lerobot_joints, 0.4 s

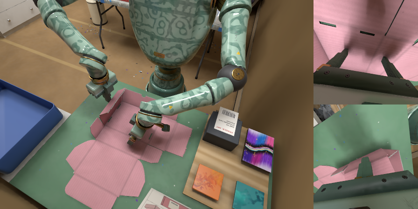R joints 95 25 -110 96 111 -83 18, 466 -100 904, 0 0 -100, -98 22 0, 0. L joints 66 23 -77 73 100 -80 -21, 525 65 837, 0 -34 -94, 100 0 0, 100. Torso joints 347. Base. Camera 780 268 1474, -53 -23 -81, -42 91 1
{"right_j1.pos": 95.4, "right_j2.pos": 24.9, "right_j3.pos": -109.7, "right_j4.pos": 95.8, "right_j5.pos": 110.9, "right_j6.pos": -83.0, "right_j7.pos": 18.1, "right_grip.pos": 0, "left_j1.pos": 66.3, "left_j2.pos": 22.6, "left_j3.pos": -77.2, "left_j4.pos": 73.5, "left_j5.pos": 100.2, "left_j6.pos": -80.1, "left_j7.pos": -21.4, "left_grip.pos": 91, "t1.pos": 346.6, "forward.pos": 0.0, "left.pos": 0.0, "turn_left.pos": 0.0}

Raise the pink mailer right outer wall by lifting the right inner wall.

{"right_j1.pos": 93.3, "right_j2.pos": 18.7, "right_j3.pos": -109.3, "right_j4.pos": 91.0, "right_j5.pos": 110.3, "right_j6.pos": -82.3, "right_j7.pos": 19.7, "right_grip.pos": 0, "left_j1.pos": 65.1, "left_j2.pos": 21.9, "left_j3.pos": -77.4, "left_j4.pos": 72.1, "left_j5.pos": 98.4, "left_j6.pos": -78.4, "left_j7.pos": -23.0, "left_grip.pos": 91, "t1.pos": 345.7, "forward.pos": 0.0, "left.pos": -0.1, "turn_left.pos": 0.0}
